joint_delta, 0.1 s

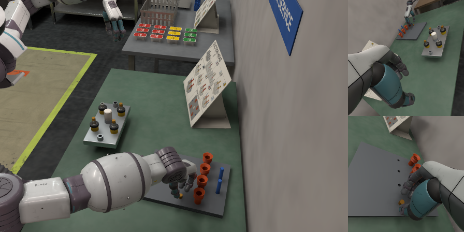R joints 123 40 -98 80 109 -49 -28, 873 -136 64, 0 0 -100, 50 86 0, 24, tips 21 36 153, 34 80 155, 9 81 154. L joints 105 109 -53 110 126 -78 -39, 452 579 303, 0 0 -100, -71 71 0, 50, tips 21 -23 153, 30 -93 155, 6 -94 154. Torso joints 376. Base. Camera 888 -952 981, -6 81 -59, 99 12 6

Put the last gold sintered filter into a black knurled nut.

R486498504495498506488501t500500500i500500500m500499500 L500500500500500500500499t500500500i500500500m500500500 B500500500
